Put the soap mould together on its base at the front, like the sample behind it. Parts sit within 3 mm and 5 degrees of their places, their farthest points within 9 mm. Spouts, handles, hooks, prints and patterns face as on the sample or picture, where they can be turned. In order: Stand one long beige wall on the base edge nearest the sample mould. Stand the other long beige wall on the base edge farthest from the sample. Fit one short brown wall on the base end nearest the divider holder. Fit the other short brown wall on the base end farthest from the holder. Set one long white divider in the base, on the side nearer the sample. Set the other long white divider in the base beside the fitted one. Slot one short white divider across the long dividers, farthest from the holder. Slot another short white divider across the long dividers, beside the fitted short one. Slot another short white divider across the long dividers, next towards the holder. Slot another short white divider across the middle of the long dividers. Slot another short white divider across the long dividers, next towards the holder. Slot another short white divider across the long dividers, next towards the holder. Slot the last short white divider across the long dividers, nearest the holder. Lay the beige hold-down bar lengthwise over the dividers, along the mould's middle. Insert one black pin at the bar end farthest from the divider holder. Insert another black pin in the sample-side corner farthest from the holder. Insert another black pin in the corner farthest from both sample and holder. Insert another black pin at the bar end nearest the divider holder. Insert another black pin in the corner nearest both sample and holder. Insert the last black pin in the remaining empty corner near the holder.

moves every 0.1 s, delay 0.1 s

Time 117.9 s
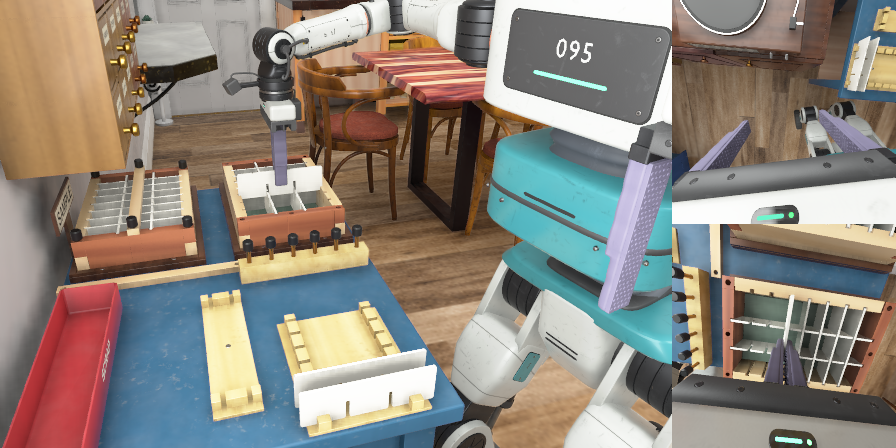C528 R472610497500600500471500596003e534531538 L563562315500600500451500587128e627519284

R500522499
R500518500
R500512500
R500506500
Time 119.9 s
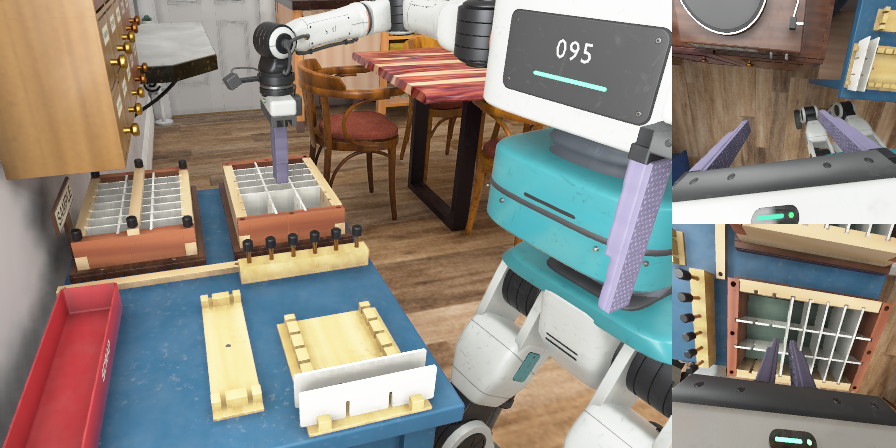C528 R472605495499600500472500596018e534531539 L563562315500600500451500587128e627519284

R513489452
R515496450
R514500449
R514501449
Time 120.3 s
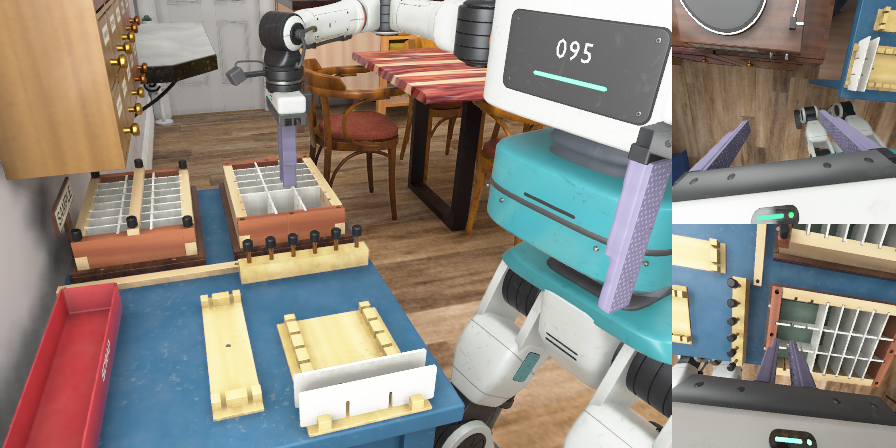C528 R479600475500600500472499596018e526531535 L563562315500600500451500587128e627519284

R514500449
R514499449
R515500448e461498471
R515501449e462496466 Le499501500
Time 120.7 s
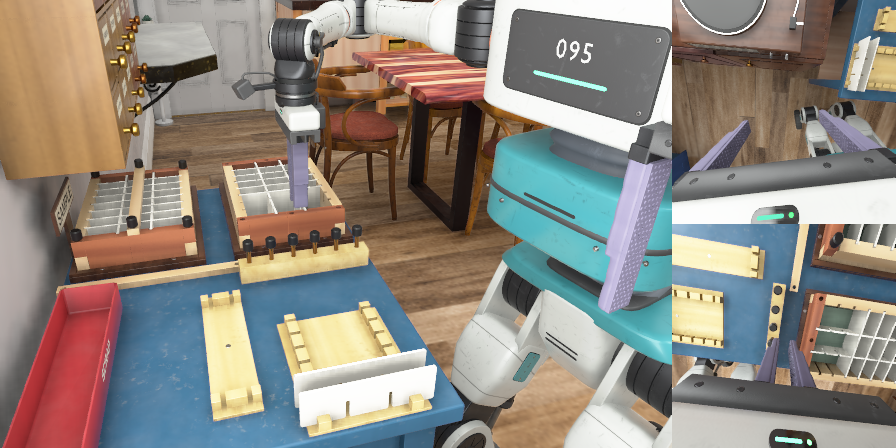C528 R485600453500600501471499596018e510531526 L563562315500600500451500587128e627519284

R514500449
R514499449
R514500449
R514501450
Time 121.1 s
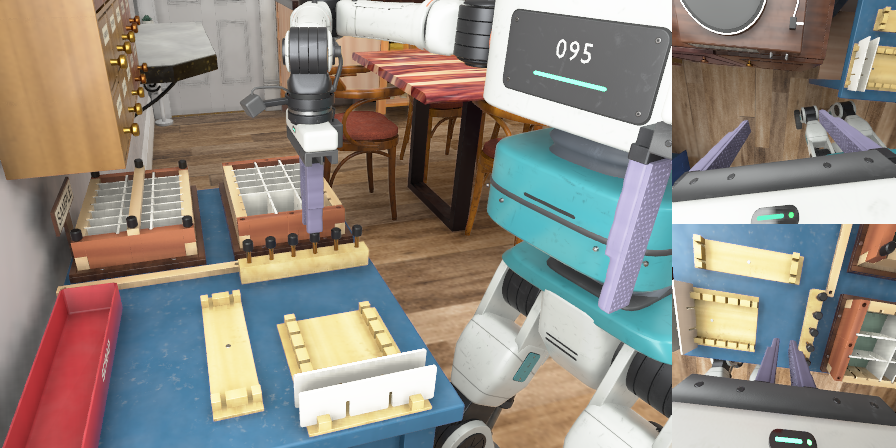C528 R492600430500600501471499596018e494530508 L563562315500600500451500587128e627519284

R514500449
R514499449e480498448
R514499449e485497447
R514500449e489499446
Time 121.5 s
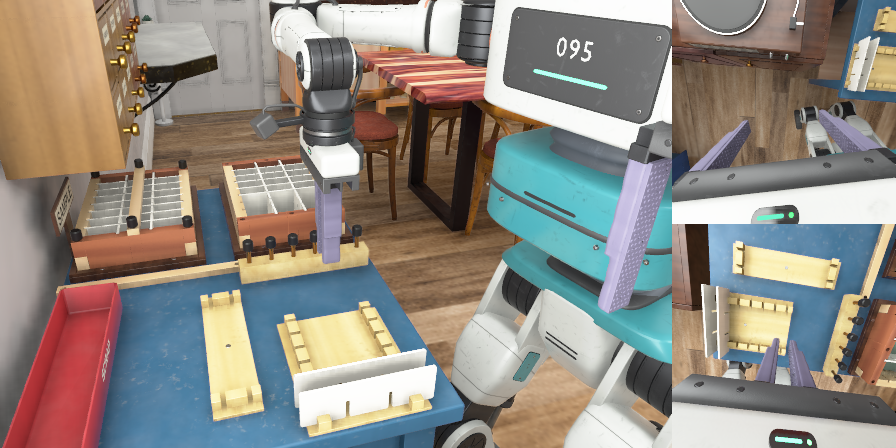C528 R499600409500600501472499596018e483530484 L563562315500600500451500587128e627519284

R514501449e494499447
R514501449
R513506451
R512512455
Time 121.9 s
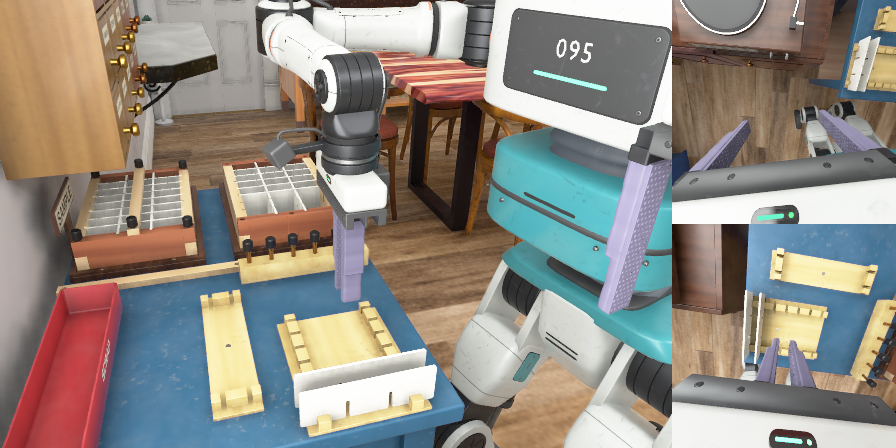C528 R506601386500600501472499596018e481529460 L563562315500600500451500587128e627519284

R509520468
R505525481
R502522492
R500514498
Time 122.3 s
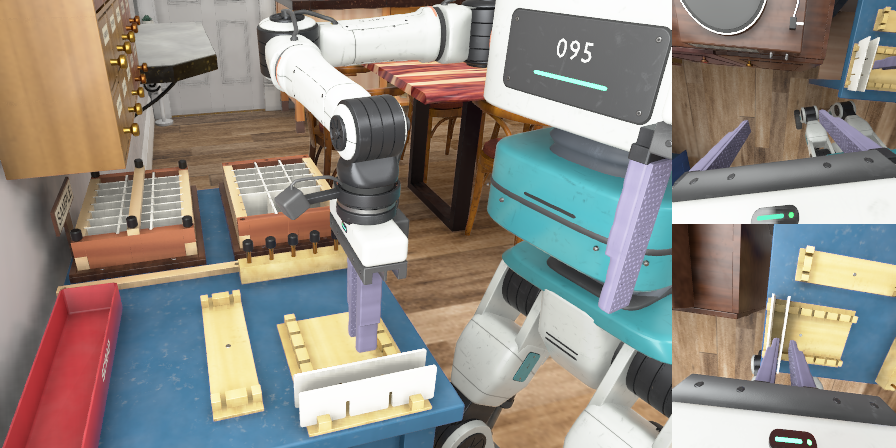C528 R509610374500600501472499596018e484534444 L563562315500600500451500587128e627519284

R500507501
hold
hold
hold
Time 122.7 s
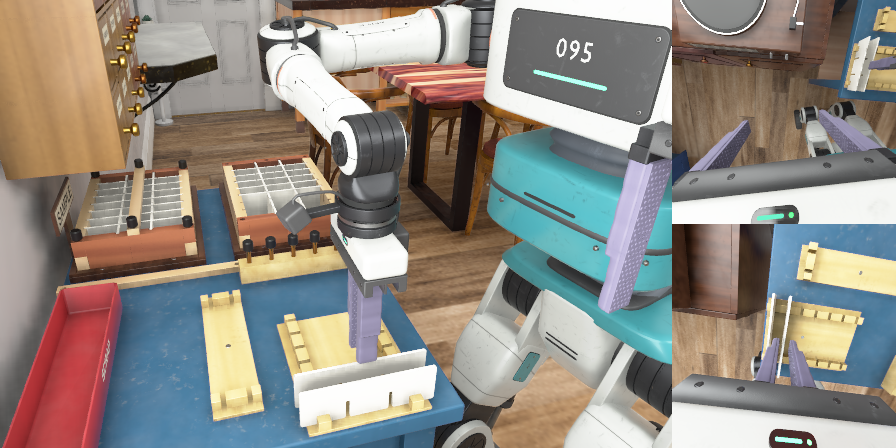C528 R509612374500600500472500596018e484536444 L563562315500600500451500587128e627519284

R500508499
R500516499
R500522500
R499522500
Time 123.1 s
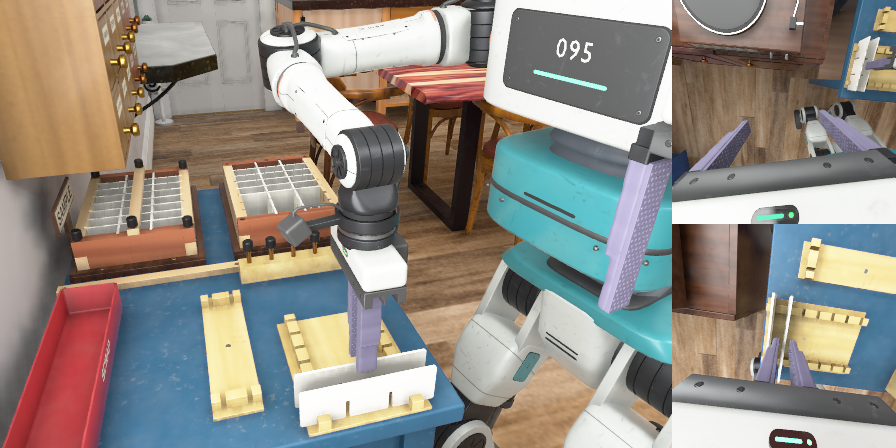C528 R509617374500600500472500596018e484538444 L563562315500600500451500587128e627519284

R500518500
R500511500
R500506500
R500502500
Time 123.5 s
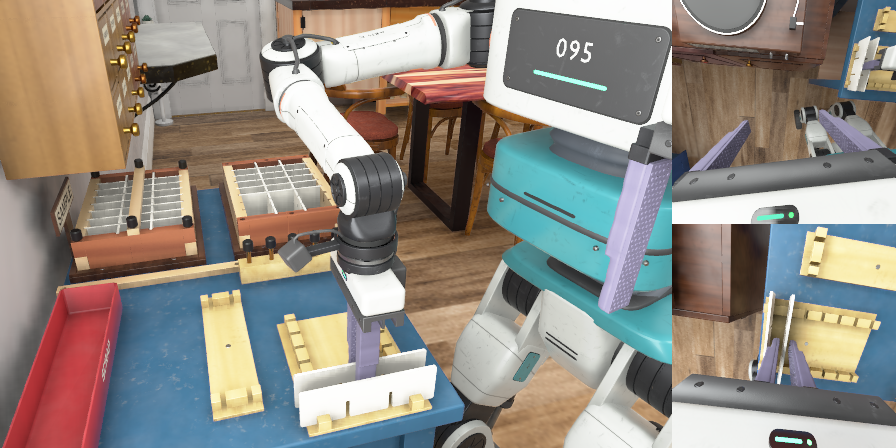C528 R509624374500600500472500596018e485542444 L563562315500600500451500587128e627519284

hold
R500499500500500500482
hold
hold
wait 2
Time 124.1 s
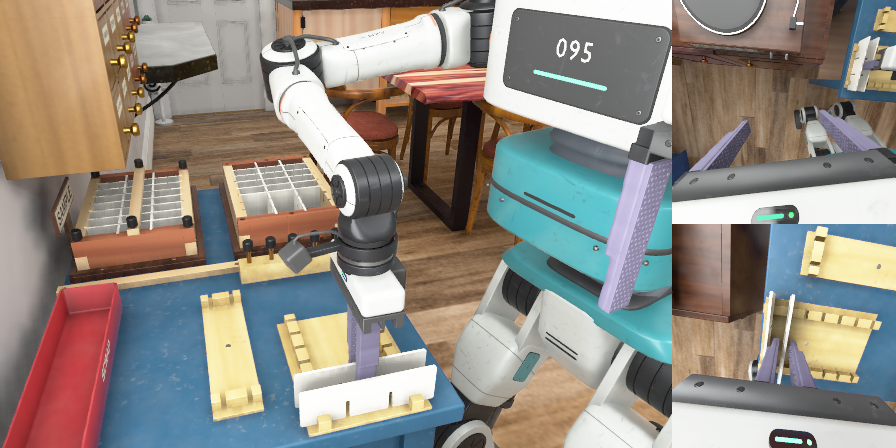C528 R509624374500600500471500596015e485542444 L563562315500600500451500587128e627519284

hold
hold
hold
R500493500
R500483500
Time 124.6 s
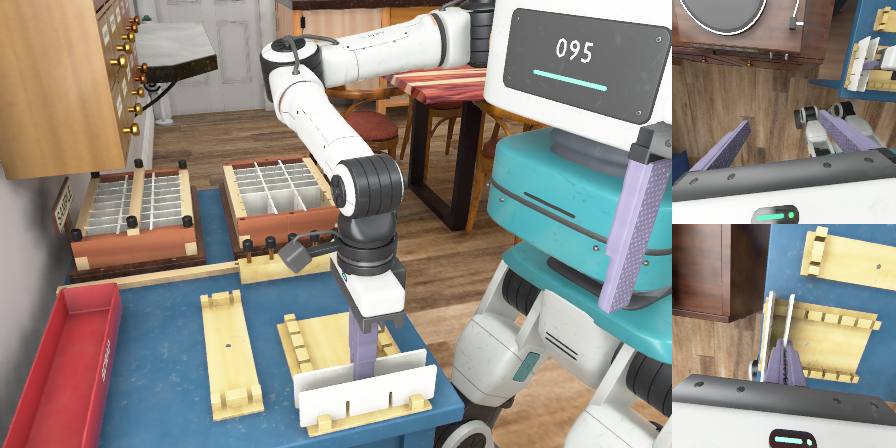C528 R509624374500600500471500596003e485542444 L563562315500600500451500587128e627519284

R500468500
R499458503
R497457512
R494463524
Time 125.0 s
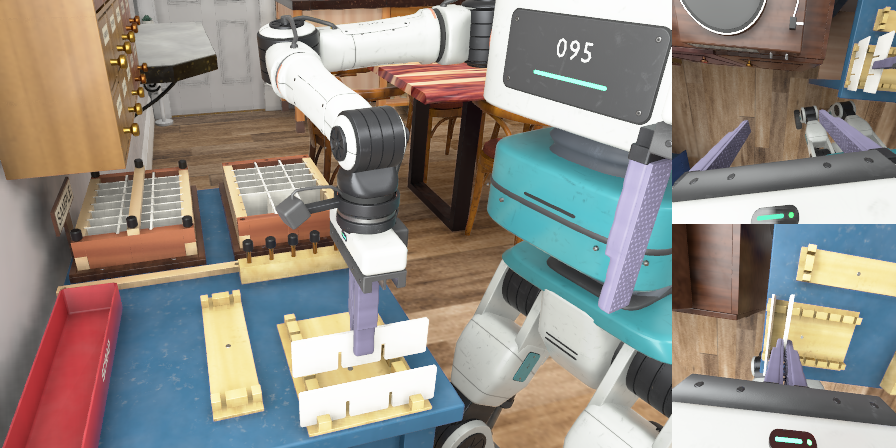C528 R509609375500600500471500596003e484536445 L563562315500600500451500587128e627519284

R489476538
R487490547
R486498552e499496555
R485500553e504496555
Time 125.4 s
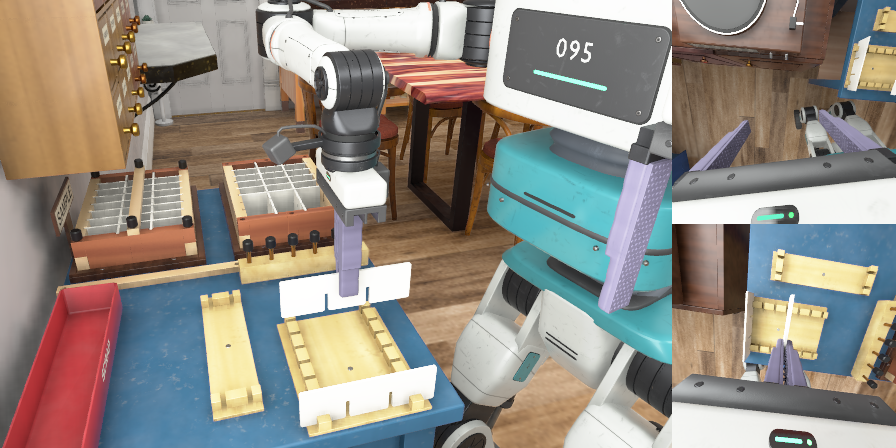C528 R504600392500600499471501596003e481530461 L563562315500600500451500587128e627519284

R485501552e508499557
R486501552e513500556
R486500552
R485500552
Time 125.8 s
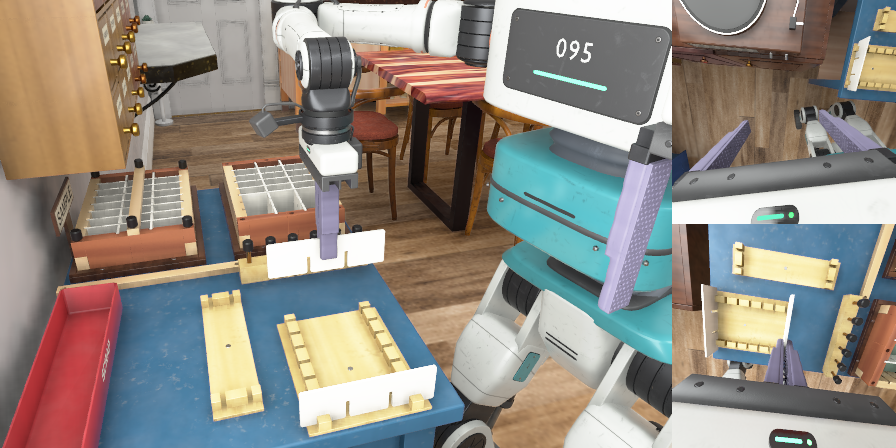C528 R497600415500600499471501596003e484530486 L563562315500600500451500587128e627519284

R485500552
R485500552
R486500552
R485500552
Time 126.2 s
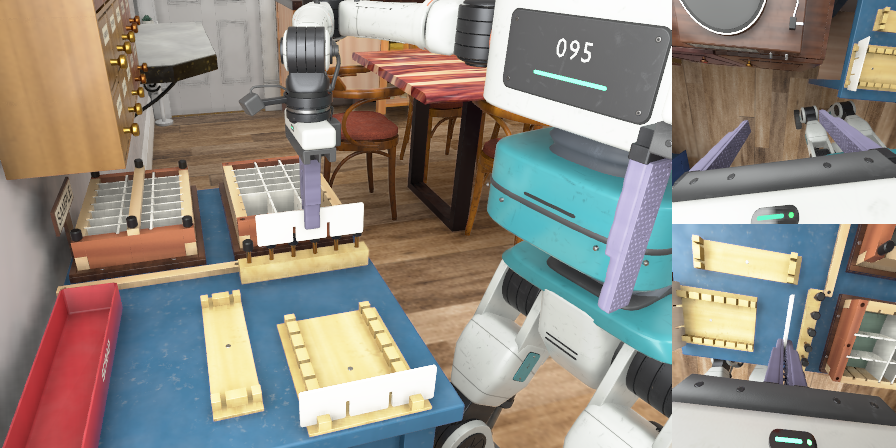C528 R490600437500600499471501596003e495530510 L563562315500600500451500587128e627519284

R485500552
R486500552
R486500552
R485500552
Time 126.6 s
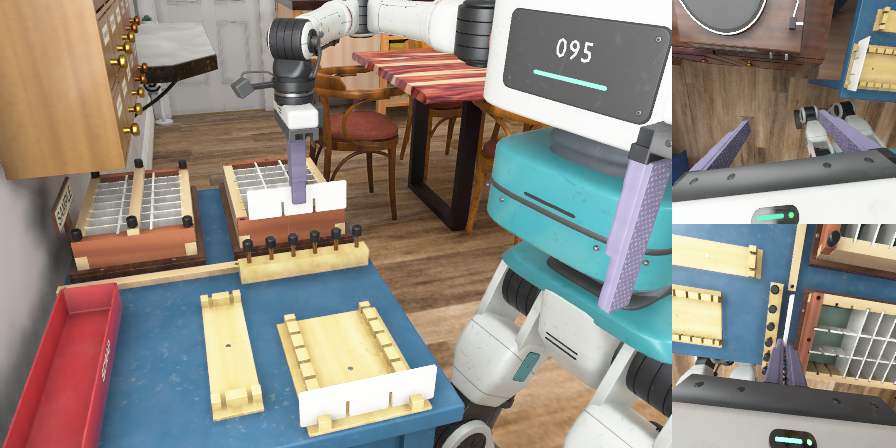C528 R483600460500600499472501596003e512531527 L563562315500600500451500587128e627519284

R485501551
R486502549e529502514
R488506542e523504510 Le499501500
R491508533
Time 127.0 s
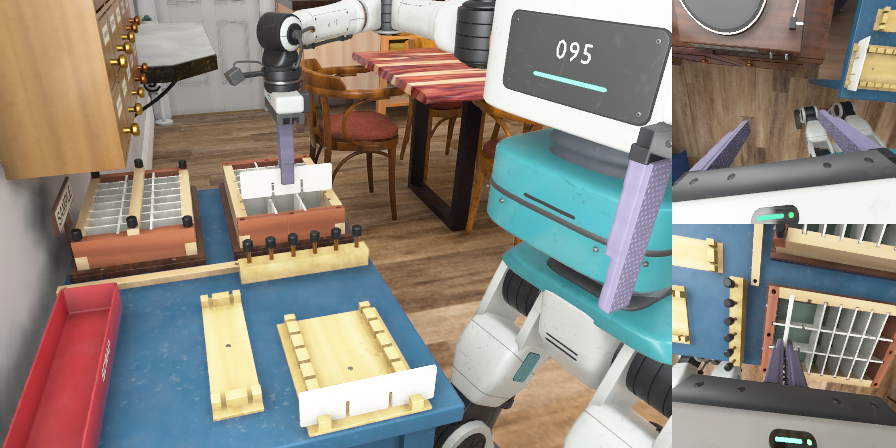C528 R476601482500600499472501596003e527531536 L563562315500600500451500587128e627519284

R494510520
R498510509
R499506503
hold
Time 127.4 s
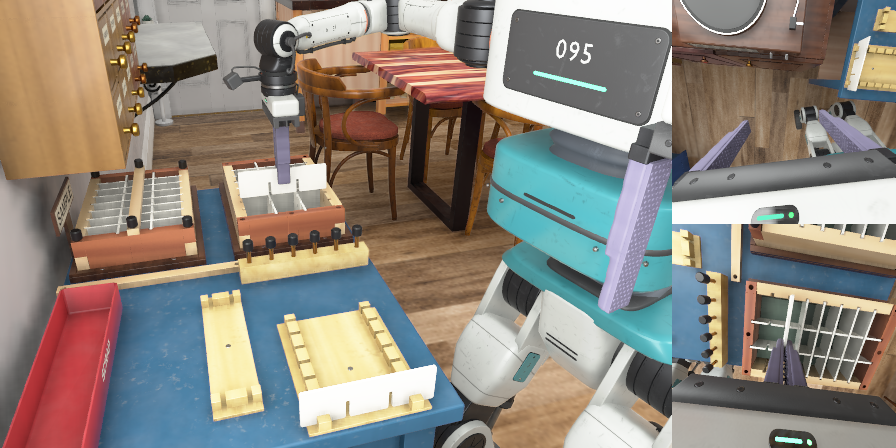C528 R474605489500600500471500596003e531531537 L563562315500600500451500587128e627519284

hold
hold
R500502499
R500505498
R500507499
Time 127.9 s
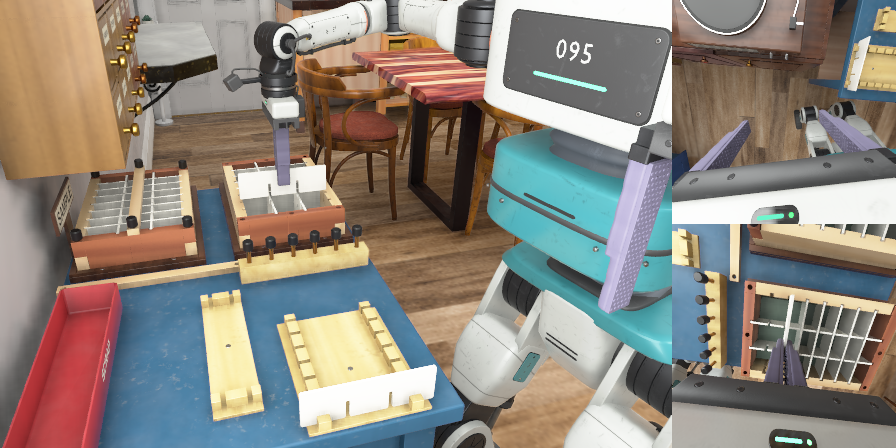C528 R474606489500600500472500596003e531531537 L563562315500600500451500587128e627519284

R500509500
R500514500
R500518500
R500521500
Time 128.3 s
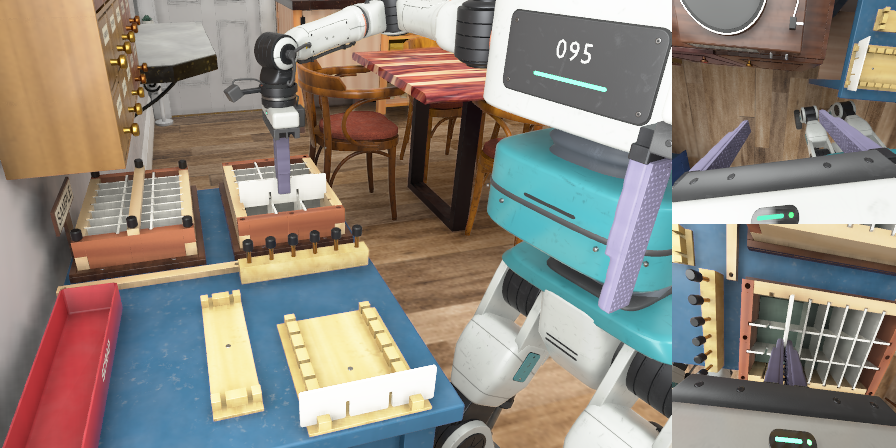C528 R474611489500600500471500596003e530531537 L563562315500600500451500587128e627519284

R500522500
R500518500
R500513500
hold
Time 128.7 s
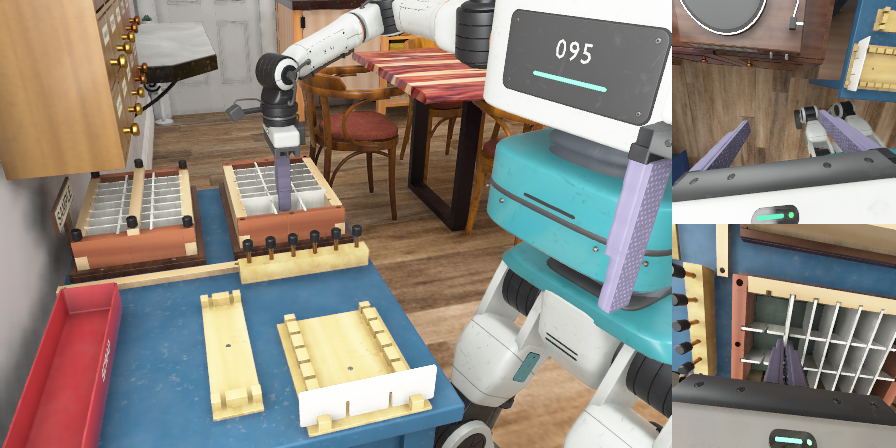C528 R474620489500600500471500596003e528531536 L563562315500600500451500587128e627519284

hold
R500501500
hold
R500500500
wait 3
R500500500500500500515
hold
hold
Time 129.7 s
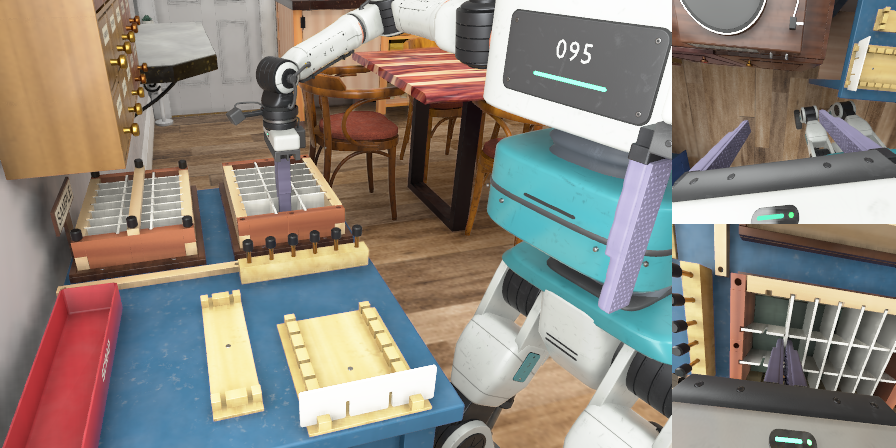C528 R474621489500600500472500596005e528531536 L563562315500600500451500587128e627519284

hold
hold
hold
R500490500
R500479500
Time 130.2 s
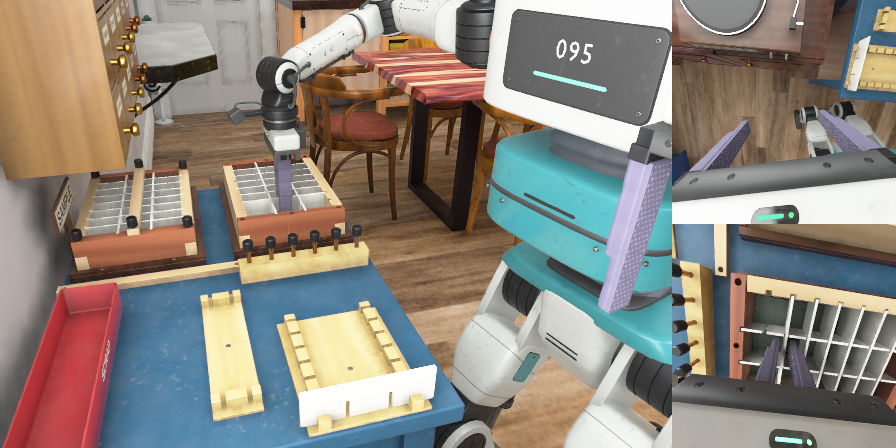C528 R474620489500600500471500596018e528531536 L563562315500600500451500587128e627519284

R501465499
R502457494
R506464479
R510477462
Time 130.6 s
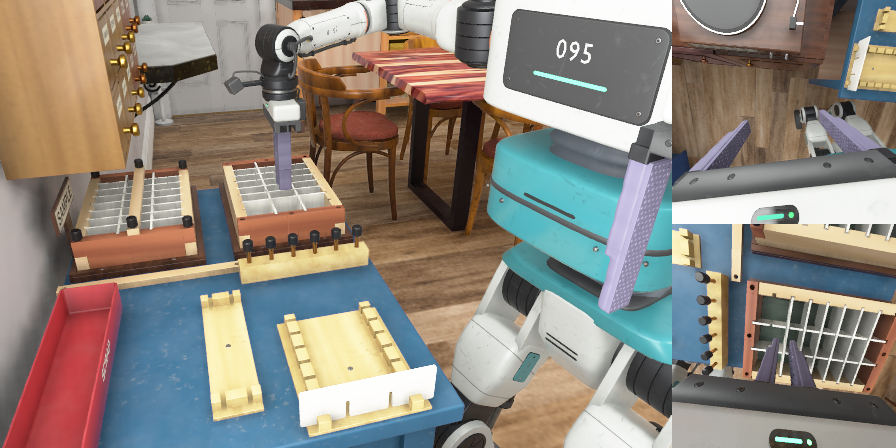C528 R475605487500600500472500596018e531530537 L563562315500600500451500587128e627519284

R513489453
R514496450
R514500449
R514501449
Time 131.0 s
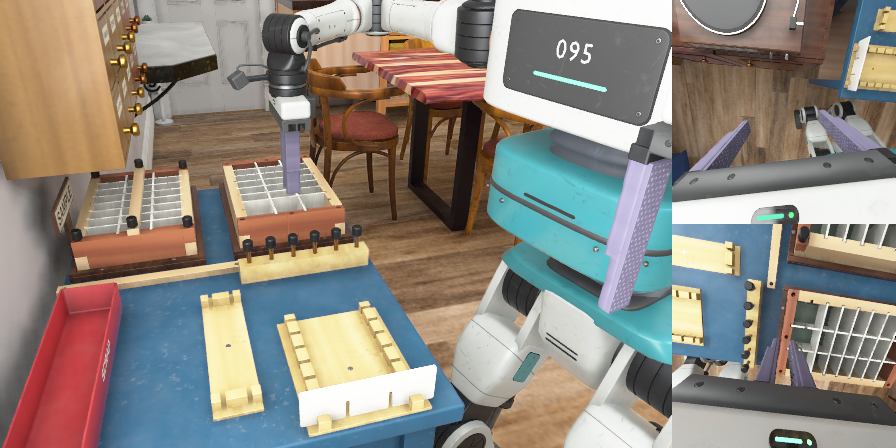C528 R481600467500600501472499596018e521531533 L563562315500600500451500587128e627519284

R514500449
R514500449e462499469 Le501500500
R514500450
R514499450
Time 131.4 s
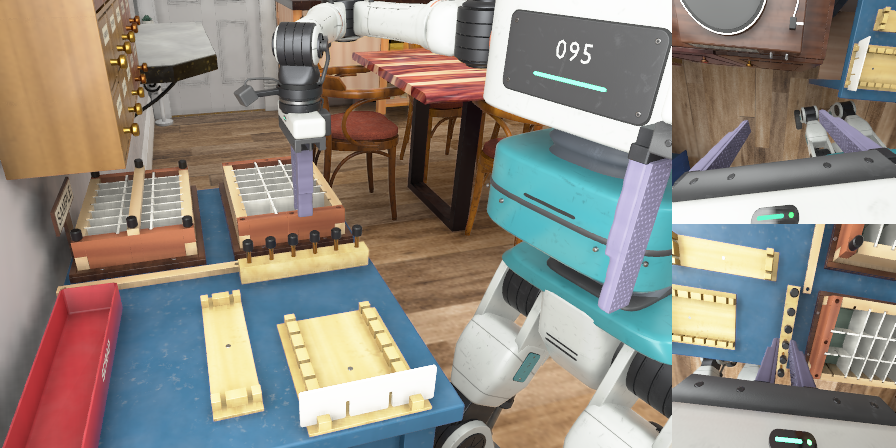C528 R488600445500600501471499596018e504531520 L563562315500600500451500587128e627519284

R515500449
R514500449
R514500449
R514500449e477497448
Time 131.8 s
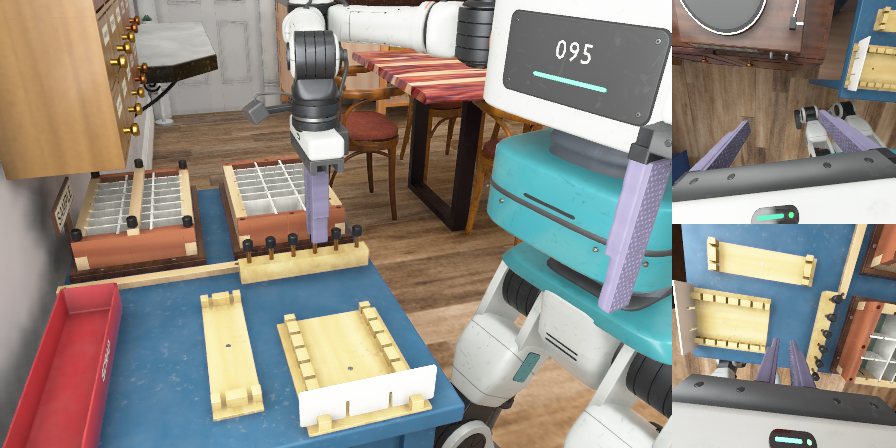C528 R494600423500600501472499596018e489532500 L563562315500600500451500587128e627519284

R514500450
R514500450
R514500449
R514500449
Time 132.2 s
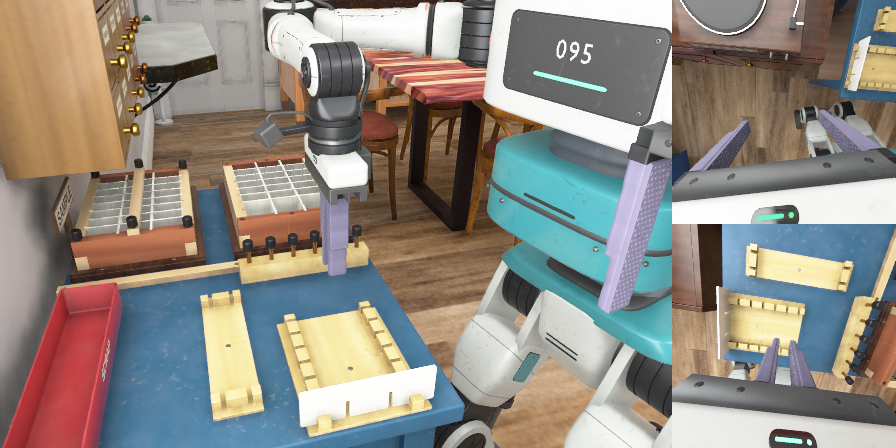C528 R501600401500600501472499596018e482531476 L563562315500600500451500587128e627519284

R514500450
R514501450
R513506451
R512513456
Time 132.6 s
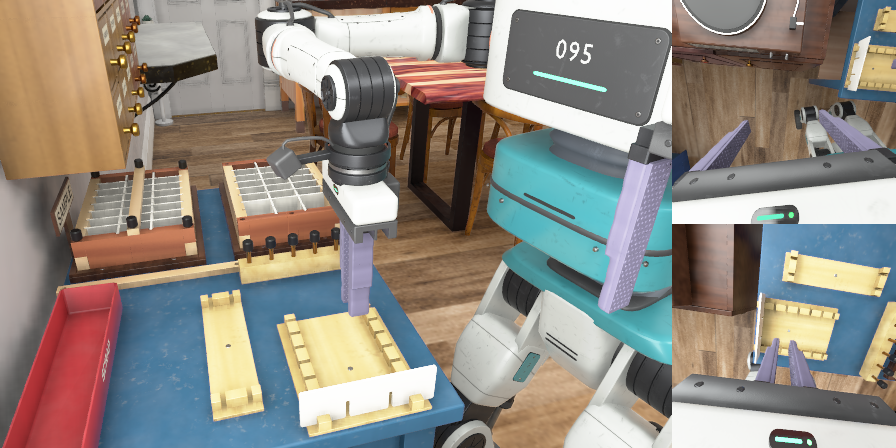C528 R508601379500600501471499596018e482532452 L563562315500600500451500587128e627519284

R509521468
R505525481
R501521492
R500514499
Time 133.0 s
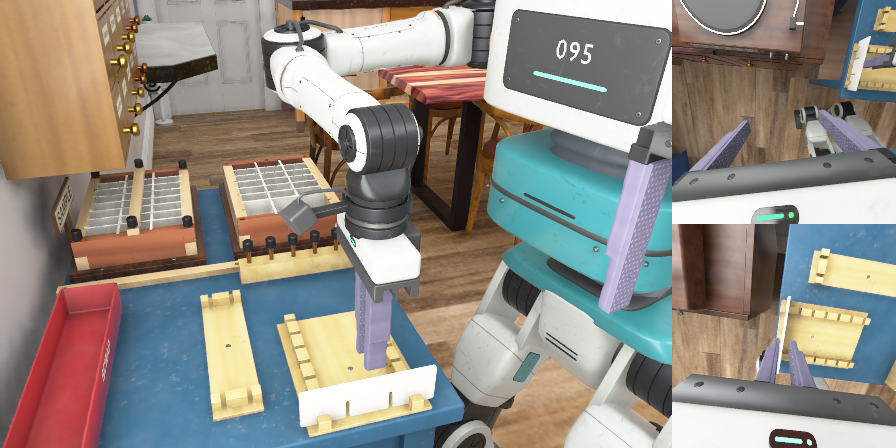C528 R512610367500600501472499596018e486536437 L563562315500600500451500587128e627519284

R500507500
hold
hold
hold
R499507500
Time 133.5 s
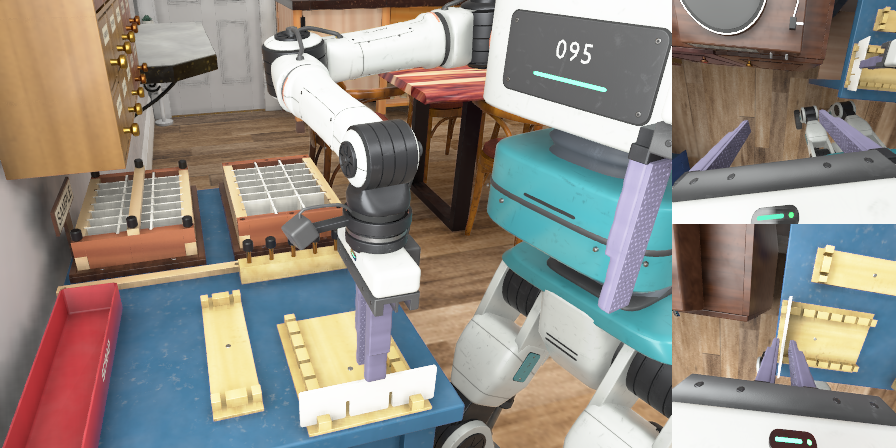C528 R512612367500600500471500596018e486539437 L563562315500600500451500587128e627519284

R499516500
R500522500
R500522500
R500517500
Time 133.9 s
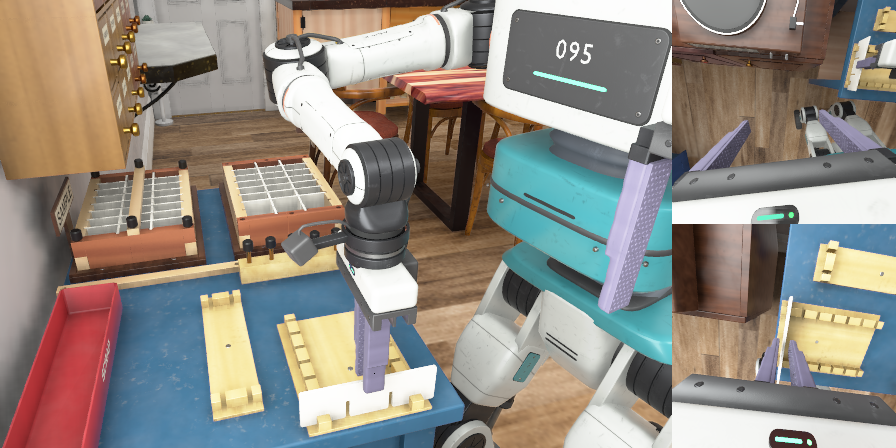C528 R511618367500600500471500596018e487542437 L563562315500600500451500587128e627519284

R500511500
R500505500
hold
hold
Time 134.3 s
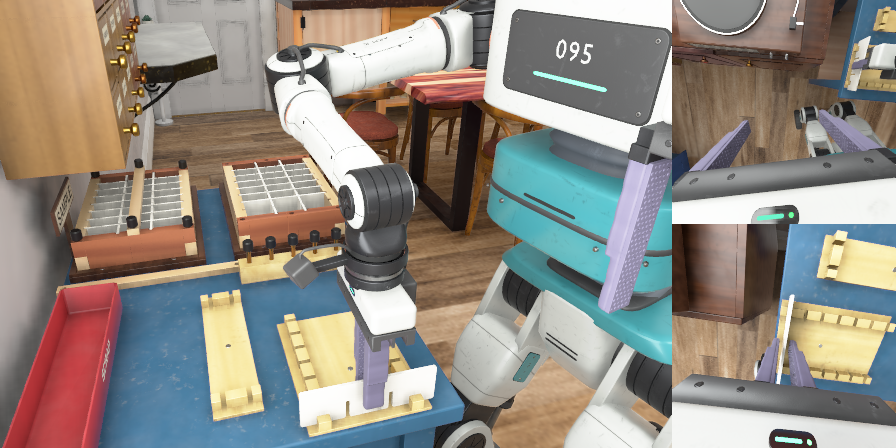C528 R511624367500600500471500596018e487544437 L563562315500600500451500587128e627519284

R499500500500500500482
hold
R500500500
hold
hold
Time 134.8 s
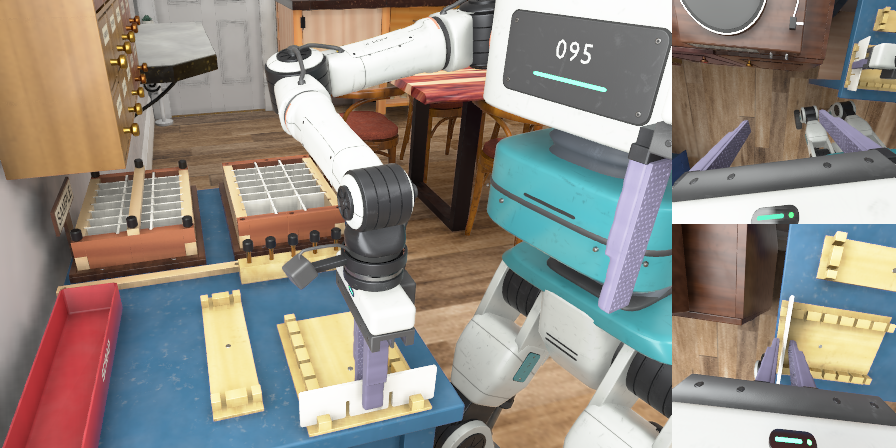C528 R511624367500600500471500596012e487544437 L563562315500600500451500587128e627519284

hold
hold
hold
R500492500
R500483500
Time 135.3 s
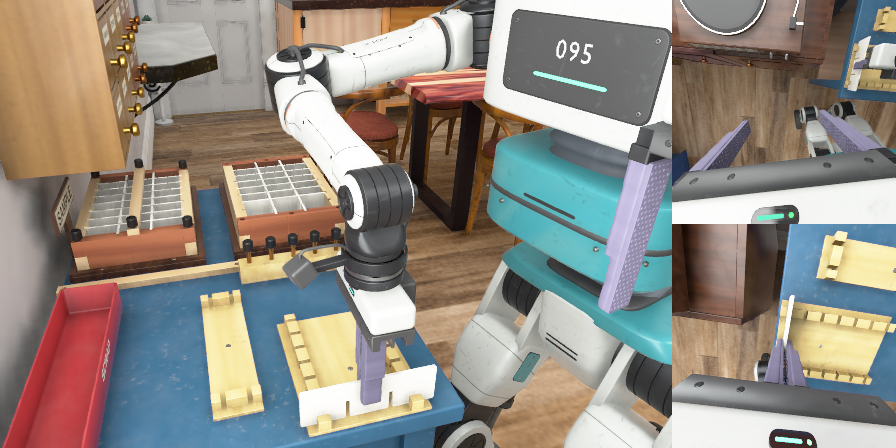C528 R511623367500600500471500596003e487544437 L563562315500600500451500587128e627519284

R500469500
R500459502
R496457512e494474511
R493463525
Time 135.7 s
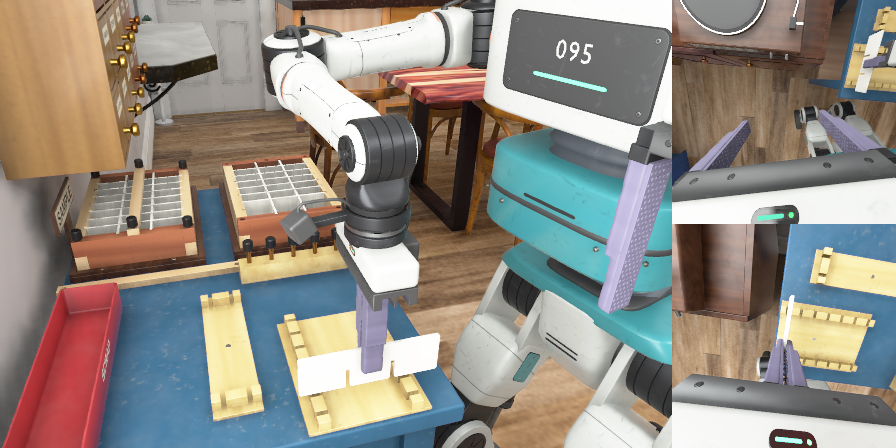C528 R511609367500600500471500596003e486538438 L563562315500600500451500587128e627519284

R490477538
R487491547
R486498551
R485499552
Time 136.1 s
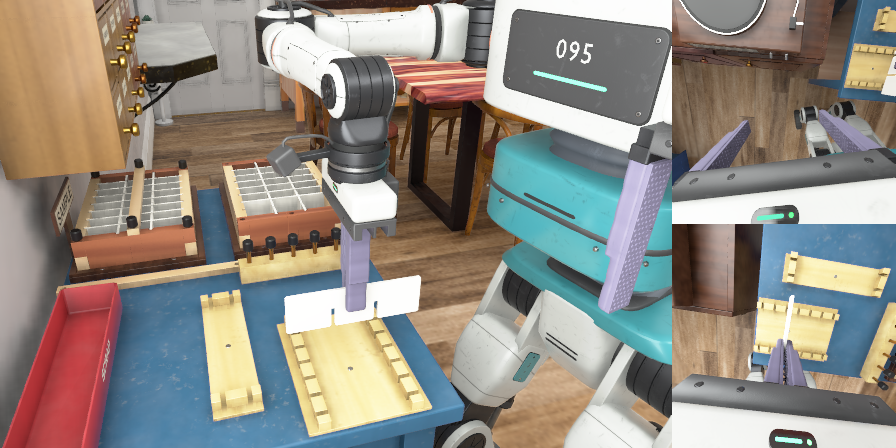C528 R506600385500600499471501596003e482532453 L563562315500600500451500587128e627519284

R486500552
R486501552
R486501552
R485500552
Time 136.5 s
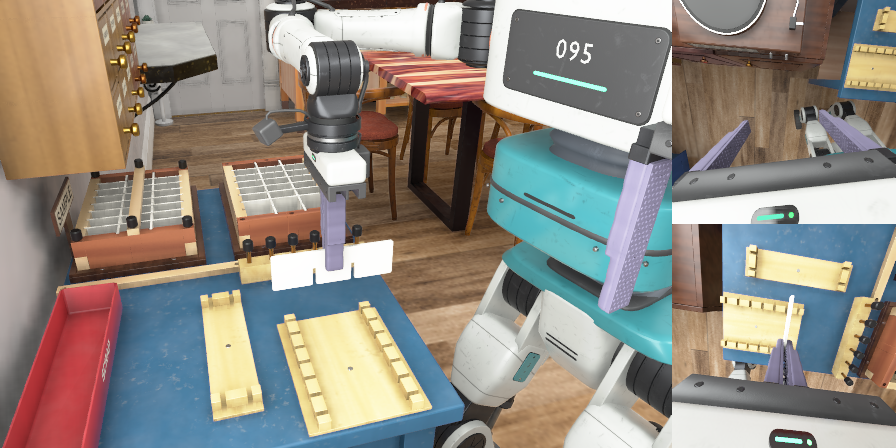C528 R499600407500600499471501596003e482532478 L563562315500600500451500587128e627519284

R485500552
R486500552
R486500551
R486500551
